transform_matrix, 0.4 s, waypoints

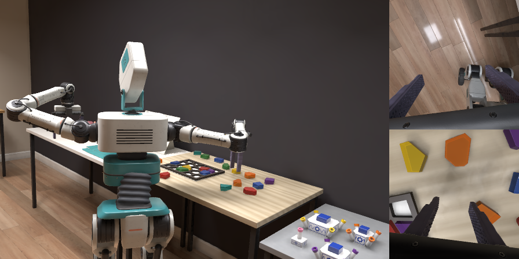R 137 -607 70, 0 1 -100, -99 -15 0, 62. L 320 320 227, 0 0 -100, 24 -97 0, 128. Base. Camera -1645 178 656, 94 -28 -19, -27 -96 5
right matrix: 0.149 -0.989 0.003 0.137 -0.989 -0.149 0.011 -0.607 -0.010 -0.004 -1.000 0.070; gripper: 0.062
left matrix: 0.970 0.242 0.003 0.320 0.242 -0.970 -0.002 0.320 0.003 0.003 -1.000 0.227; gripper: 0.128
base: 0.000 0.000 0.000

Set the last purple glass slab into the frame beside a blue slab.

right matrix: -0.185 -0.983 0.001 0.066 -0.983 0.185 -0.001 -0.756 0.001 -0.002 -1.000 0.064
left matrix: 0.970 0.241 0.003 0.320 0.241 -0.970 -0.001 0.320 0.003 0.002 -1.000 0.227
